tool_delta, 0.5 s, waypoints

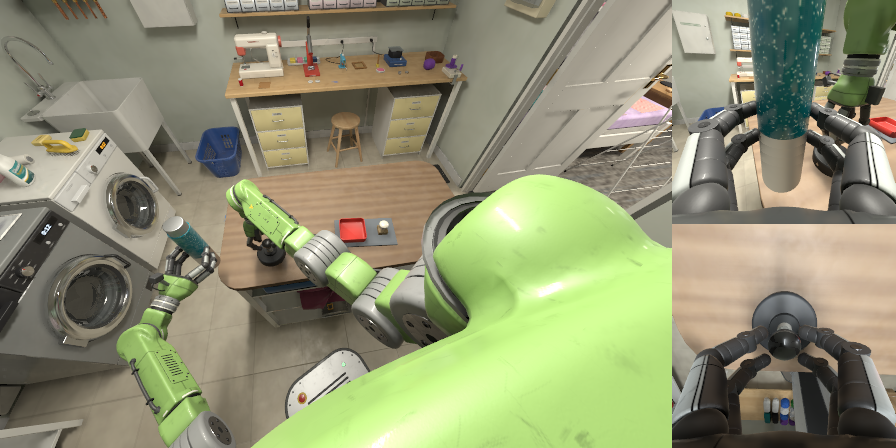R -258 721 432, 0 100 0, 97 0 22, 33, tips 19 -25 146, 18 24 146, -18 24 146, -18 -24 146. L -424 615 337, 19 0 98, 98 0 -19, 51, tips 18 32 146, 18 -34 146, -18 -35 146, -18 32 146. Base. Head -34 54. Camera 816, 0 81 58, 100 0 0

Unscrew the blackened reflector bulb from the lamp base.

R500500500500500629502t500500501i500501501m500501501r500499501 L501500500500500500485t500473491i499541484m499541483r499461485 B500500500
